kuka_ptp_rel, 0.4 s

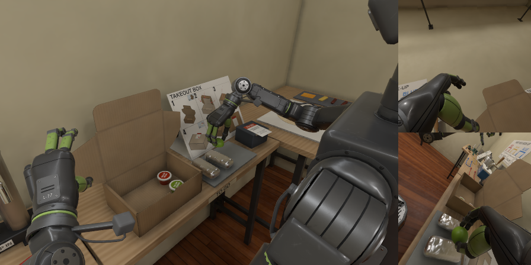R joints 54 36 -41 91 84 -84 -41, 503 -136 937, 3 2 -100, 15 99 3, 33, tips 15 21 125, 24 68 125, 6 69 125, -9 40 58, -21 40 53. L joints 11 27 42 112 98 -60 -31, 465 378 1128, 75 -56 -34, -41 1 -91, 89, tips 15 5 124, 24 -99 125, 6 -99 125, -10 -40 66, -21 -39 60. Torso joints 407. Base. Camera 23 506 1412, 59 -65 -49, -73 -68 2

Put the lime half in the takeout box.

R: PTP_REL {A1 3.21, A2 -11.37, A3 -5.44, A4 -0.58, A5 -6.88, A6 1.96, A7 8.87}
R: GRIP(18.3)
R: SET_ring({ring_x -0.9, ring_y 0.7, ring_z -0.2})
L: GRIP(88.1)
